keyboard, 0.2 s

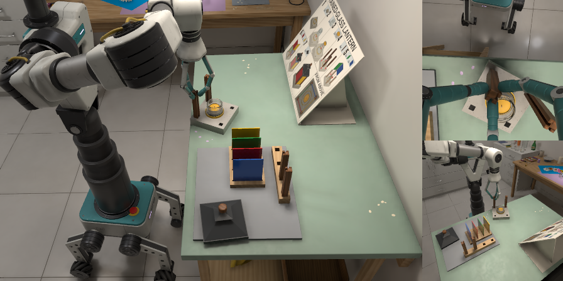R -84 727 900, -1 100 1, 46 0 89, 15, tips 0 -13 198, 13 7 198, -12 7 198. Base. Camera 1705, -3 72 69, 100 4 0

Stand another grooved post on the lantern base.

> x15 index 2 1 1 middle -2 1 0
